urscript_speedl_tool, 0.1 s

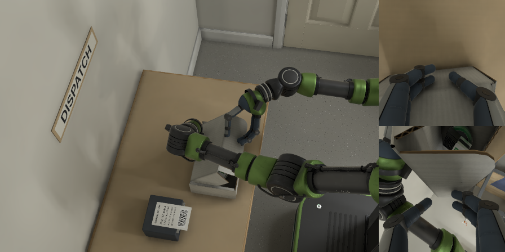R 15 1372 688, -51 46 -72, 79 59 -18, 36, tips 0 -27 145, 12 25 146, -12 26 147. L -127 1504 723, -3 100 8, 37 -7 93, 24, tips 0 21 145, 12 -20 147, -12 -20 147. Base. Camera 2437, -8 88 47, 100 9 0

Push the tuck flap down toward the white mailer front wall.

speedl(in_tool([0.089, 0.043, 0.052, -0.05, -0.05, -0.02]), a=5) # right
rq_move(182) # right
set_thumb([0.000, 0.000, 0.000]) # right
set_index([0.000, 0.000, 0.000]) # right
set_middle([0.000, 0.000, 0.000]) # right
speedl(in_tool([0.000, 0.000, 0.000, 0.00, 0.00, 0.00]), a=5) # left
rq_move(206) # left
set_thumb([0.000, 0.000, 0.000]) # left
set_index([0.000, 0.000, 0.000]) # left
set_middle([0.000, 0.000, 0.000]) # left
set_base([0.000, 0.000, 0.00])
